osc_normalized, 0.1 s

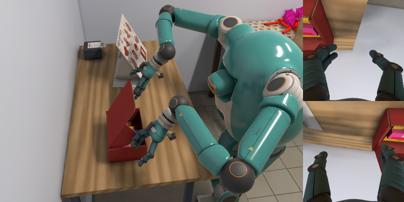R 495 -194 160, 64 -15 -75, 1 98 -19, 126, tips 0 -75 146, 12 74 147, -12 74 147. L 513 208 135, 63 14 -76, -10 99 10, 80, tips 0 49 146, 12 -48 147, -12 -48 147. Base. Camera 560 887 915, -11 -78 -62, -99 14 0

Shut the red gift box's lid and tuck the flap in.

[0.038, -0.026, 0.087, -0.017, 0.084, 0.110, -1.00, 0.000, 0.000, 0.000, 0.000, 0.000, 0.000, 0.000, 0.000, 0.000, 0.148, 0.026, -0.023, -0.081, 0.072, -0.050, -0.27, 0.000, 0.000, 0.000, 0.000, 0.000, 0.000, 0.000, 0.000, 0.000, 0.000, 0.000, 0.000]
